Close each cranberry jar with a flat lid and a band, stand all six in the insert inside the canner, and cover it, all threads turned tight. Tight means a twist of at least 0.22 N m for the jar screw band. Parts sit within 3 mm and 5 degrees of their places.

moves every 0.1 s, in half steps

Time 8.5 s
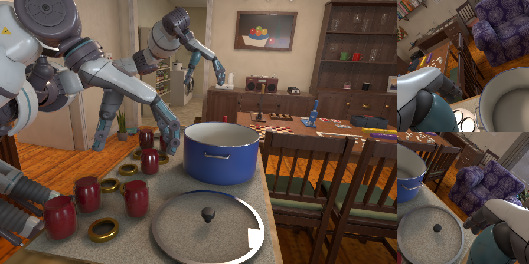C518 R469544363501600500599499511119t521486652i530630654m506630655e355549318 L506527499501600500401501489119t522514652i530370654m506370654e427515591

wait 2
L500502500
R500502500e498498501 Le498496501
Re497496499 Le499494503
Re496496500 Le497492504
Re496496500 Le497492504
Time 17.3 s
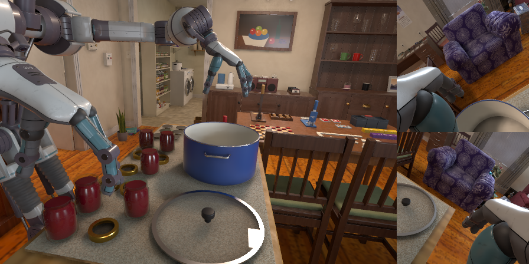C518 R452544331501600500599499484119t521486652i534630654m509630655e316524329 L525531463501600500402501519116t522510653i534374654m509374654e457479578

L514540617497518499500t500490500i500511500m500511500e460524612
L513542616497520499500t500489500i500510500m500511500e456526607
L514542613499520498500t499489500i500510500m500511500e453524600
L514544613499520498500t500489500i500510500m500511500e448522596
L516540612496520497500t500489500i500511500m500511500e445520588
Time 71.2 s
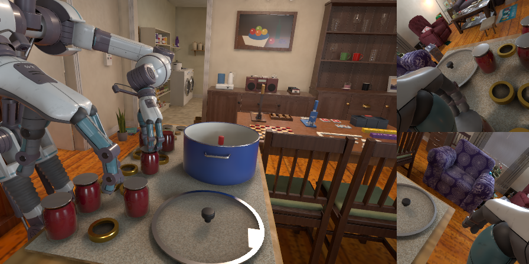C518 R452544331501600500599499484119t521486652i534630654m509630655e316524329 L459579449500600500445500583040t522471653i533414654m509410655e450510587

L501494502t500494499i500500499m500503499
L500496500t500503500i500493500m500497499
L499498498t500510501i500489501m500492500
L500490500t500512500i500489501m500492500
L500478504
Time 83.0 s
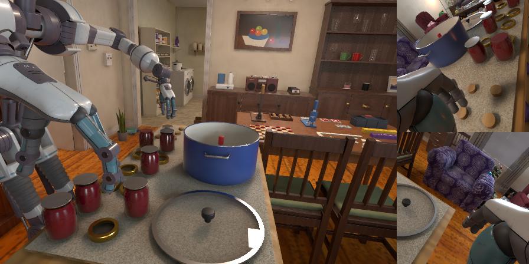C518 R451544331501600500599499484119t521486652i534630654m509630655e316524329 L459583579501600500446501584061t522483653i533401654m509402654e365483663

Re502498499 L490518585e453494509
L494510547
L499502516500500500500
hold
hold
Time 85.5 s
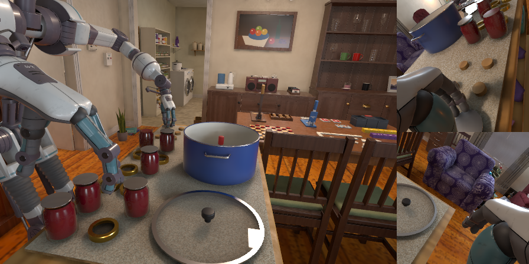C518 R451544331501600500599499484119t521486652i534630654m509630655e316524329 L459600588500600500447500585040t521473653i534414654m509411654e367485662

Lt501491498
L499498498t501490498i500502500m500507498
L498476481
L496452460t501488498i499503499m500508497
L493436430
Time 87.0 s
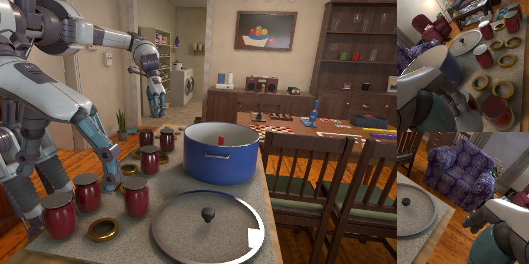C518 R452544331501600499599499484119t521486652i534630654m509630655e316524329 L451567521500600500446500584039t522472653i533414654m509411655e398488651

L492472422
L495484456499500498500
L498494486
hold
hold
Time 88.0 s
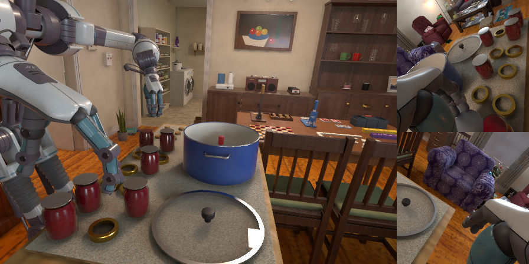C518 R452544331501600500599499484119t521486652i534630654m509630655e316524329 L451564513500600500446500584039t522472653i533414654m509411655e407490645

L500500500
hold
hold
L482526486501500502500
L466552474
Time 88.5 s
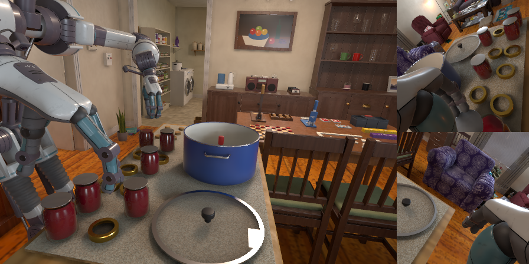C518 R451544331501600499599499484119t521486652i534630654m509630655e316524329 L448568511499600500446500584039t522472653i533414654m509411655e408489644

L466560474
L479550484
L488536493
L495526498
hold
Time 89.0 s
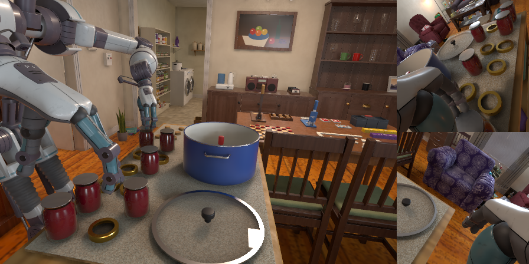C518 R452544331501600500599499484119t521486652i534630654m509630655e316524329 L444578508500600500447500585039t522472653i533414654m509411655e412497641

hold
hold
L500500500
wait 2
R502500504500498500500
R504500509500496500500
R507498514500494500500
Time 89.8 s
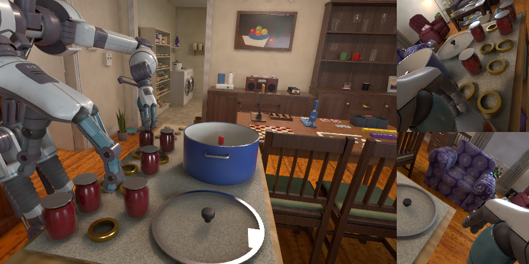C518 R452544332501600500599499486119t521486652i534630654m509630655e317524329 L444579508500600500447500585039t522472653i533414654m509411655e411497641

R509498520498490501500
R510498526498486501500
R513496532501484502500
R513496536501482502500e516484492
R514494538498480501500e516478492
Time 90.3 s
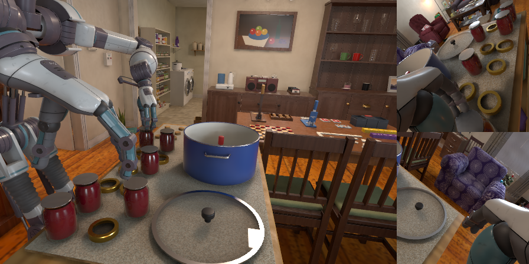C518 R455543339500600499600500498119t521486652i534630654m509630655e320521328 L444578508500600500447500584039t522472653i533414654m509411655e411497641

R513494540498478501500e518478491
R512492543498478501500e518476491
R511498546499476503500e518476491
R511490546498474501500e518470491
R506494546501472502500e516470492
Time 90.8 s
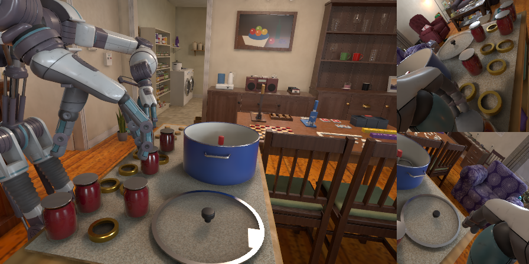C518 R458541349499600496598502517119t521486652i534630654m509630655e325514325 L444578508500600500447500584039t522472653i533414654m509411655e411497641

R503498543501472502500e516470492
R499494540499474503500e514466491
R497494539499474503500e511464490
R496494537501474502500e509462491
R491496533501474502500e505464493
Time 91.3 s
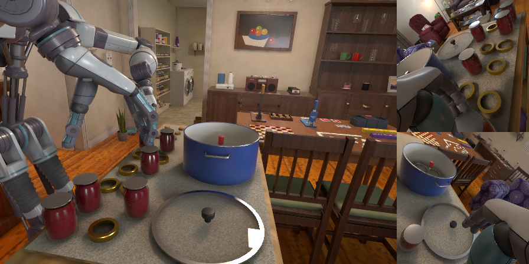C518 R458540361498600494590505543119t521486652i534630654m509630655e329505323 L444579508499600500447500584039t522472653i533414654m509411655e412497641

R490496529501476502500e501464493
R485498525501478502500e499464494
R484500521503478501500e497466495
R484498519503480501500e493468495
R483500515503482501500e491472495
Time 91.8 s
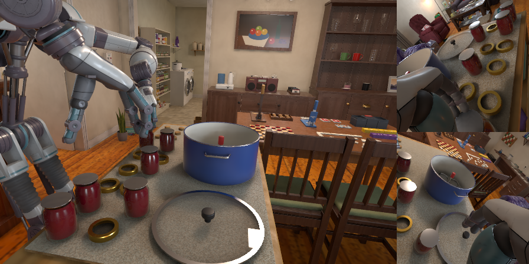C518 R454540367498600493580506560119t521486652i534630654m509630655e329496322 L444578508500600500447500585039t522472653i533414654m509411655e411497641

R482498513503484501500e494472496
R480500509503484501500e489472496
R482500509504486500500e488474497
R483500506504488500500e490476498
R482500504504490500500e488480499
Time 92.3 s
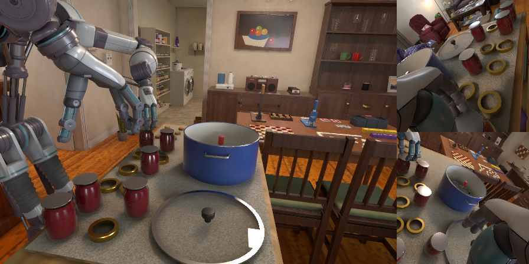C518 R449539371499600496570504571119t521486652i534630654m509630655e326489321 L444578508500600500447500584039t522472653i533414654m509411655e411497641

R484502503504490500500e488484499
R486498502504492498500
R486502502504494500500
R487502502503494501500
R491502500502496499500
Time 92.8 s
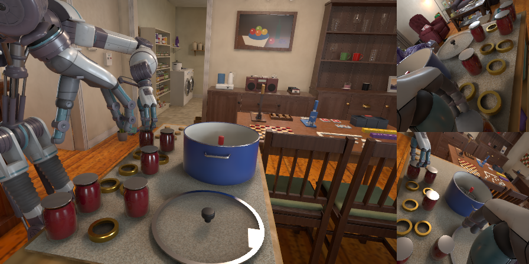C518 R445540371499600499565501576119t521486652i534630654m509630655e323486321 L444579508499600500447500585039t522472653i533414654m509411655e411497641

R494500501502498499500
R494500501502498499500
hold
hold
hold
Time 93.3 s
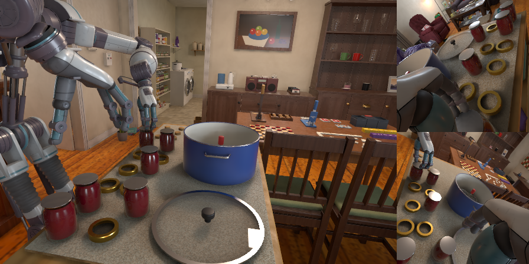C518 R444540372500600500564500577119t521486652i534630654m509630655e322485321 L444578508500600500447500585039t522472653i533414654m509411655e411497641

R500534500500494500500t500502501i500498501m500498500e509500500 L500498500t500489498
R498572501500484500500t500505501i500494501m500494500 L500496500t500494499i500499500m500503499
R499604503501456502500t500508501i500491501m500491500 Lt499504500i500492501m500495500
R500620500501428502500t500511501i500491500m500490500 L502496499t499510500i500488501m500491500
R503632501503412501500t500512501i500493499m500489500 L502492499t499512501i500488501m500491500
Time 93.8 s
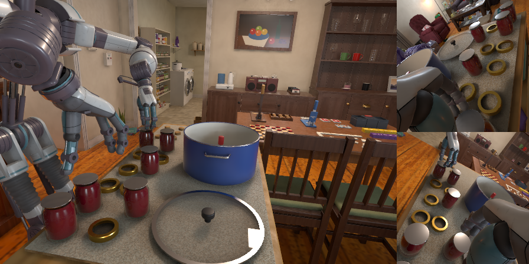C518 R444559372500600500538500593107t521493653i534620656m509622654e330492321 L444578509500600500446500584047t522475653i533407655m509407655e411496641

R503634501501410502500i500493499m500489500e598576520 L505482502t500508500i500494500
R501618502500422500500t500504499i500492500m500489500e589566524 L518472518498498501500t500503500m500498500e488476512
R499594503500442500500t500501498i500496500m500495500e568554523 L533466537495496503500
R499554503498468501500t500504499i500496500m500496500 L546462554481490511500
R497522504t500503500i500496500 L548466559466484521500
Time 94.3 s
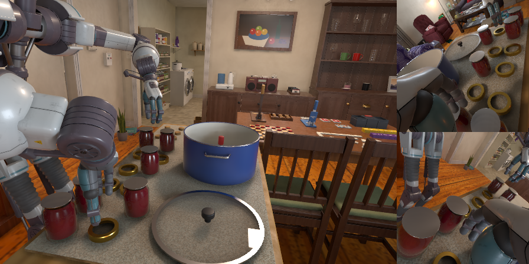C518 R444587372500600501479499598086t522504653i534611655m509609654e349507326 L450571514496600494444502583061t521483653i533402655m509401655e405491647

R498502501498498501500t500504500 L550468558458480523500
Rt500501500i500501500 L548470555457480521500
Rt500505500i500499500m500497500 L547474551459480522500
Rt500501500m501500500 L544476545463482520500e450510522
Rt500502500i500499500m500499500 L540478543463482520500e457520516
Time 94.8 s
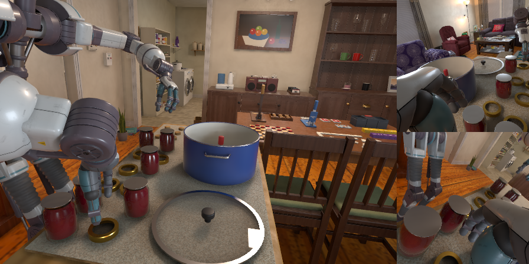C518 R444587372499600500478500598078t522509653i534608655m509606655e349508326 L462562527482589458429518568061t521483653i533402655m509401655e388489655

Rm500501500 L537480544463482520500e462518514
L537478544465482519500e469514510
L535480541466484516500e480512505
L528484531471488514500e487506504
L515492517482492509500
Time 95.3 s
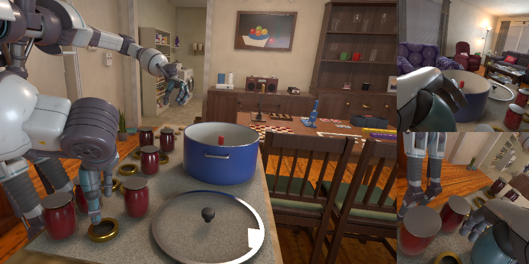C518 R444587372499600500478500598078t522509653i534607655m509607654e350508326 L471556537477568431417523550061t521483653i533402655m509401655e381492658

L509494509489494505500
L508496507492496506500
L508496507492496506500
L506496508491496504500
L507496510491496504500
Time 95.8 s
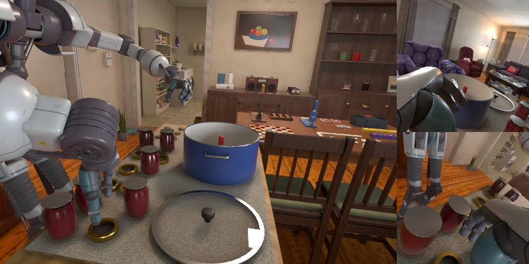C518 R444587372499600500478500598078t522509653i534607655m509607654e350508326 L473554539477562425414523545061t521483653i533402655m509401655e380492658

L509496509491496504500
L509496509493496503500e494514501
L508496507493496503500e491522500
L508498507491496504500e489526501
L509492509491496504500e488526499
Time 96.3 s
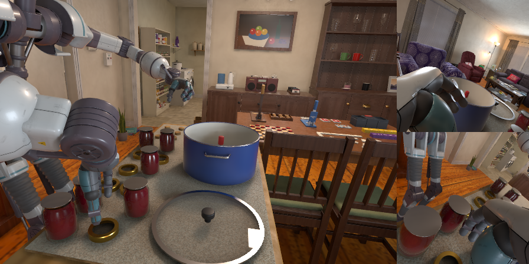C518 R444587372499600500478500598078t522509653i534607655m509607654e349508326 L476553541478555419411523540061t521483653i533402655m509401655e378496658

L508496512492496506500e487528500
L511492513489494505500e484532499
L511498513487494506500e486536498
L513492514487494506500e486534498
L514492515487494506500e485536496
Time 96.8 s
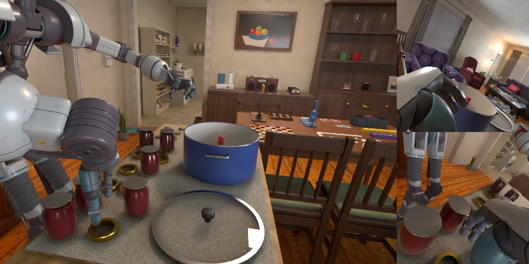C518 R444587372499600500478500598078t522509653i534607655m509607654e349508326 L479550544479545413408522533061t521483653i533402655m509401655e374504658

L513494514487494506500e487536495
L512492512487494506500e487534495
L511494513488494508500e487532495
L518490520486494507500e486538493
L529482533482492509500e486548489
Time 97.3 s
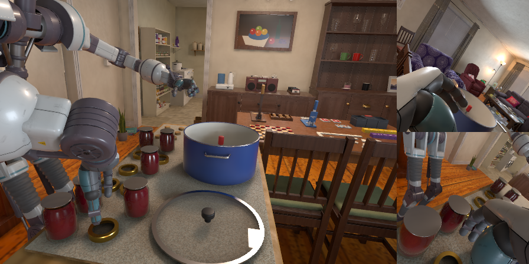C518 R444587372499600500478500598078t522509653i534607655m509607654e350508326 L482548548481535408406519527061t521483653i533402655m509401655e370513657

L529484533482492509500e488546488
L518488518e492526493
Le496510497
hold
hold
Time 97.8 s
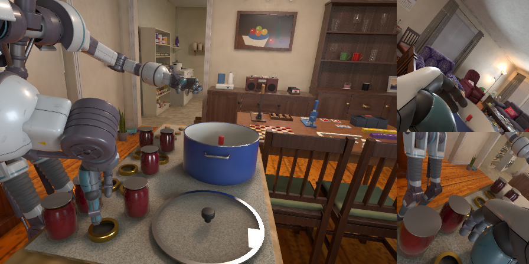C518 R444587372499600500478500598078t522509653i534607655m509607654e350508326 L486545553484525405404518521061t521483653i533402655m509401655e369519655

L500500500
R500502500
R504522498
R505546497499500498500
R505562497
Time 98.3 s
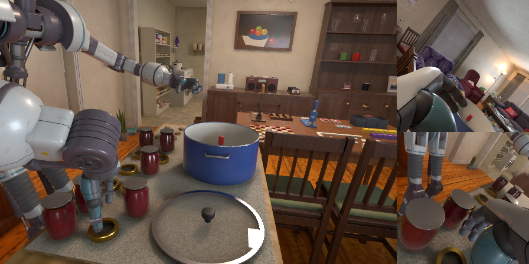C518 R445593372500600500478500598078t522509653i534607655m509607654e350510327 L486545553484525405404518521061t521483653i533402655m509401655e369519655

R505560497
R502548499
R502534499
R501522502
R498514501
